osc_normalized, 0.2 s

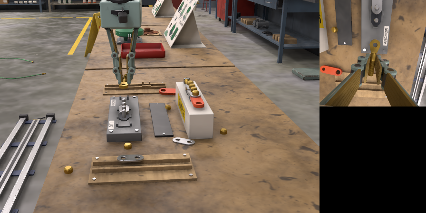R 773 211 952, 1 7 -100, -100 9 -1, 15. Camera 785 -1058 1303, 7 94 -34, 100 -8 0

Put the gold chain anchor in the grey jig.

[-0.013, -0.244, -0.023, -0.050, 0.004, 0.097, 0.92]
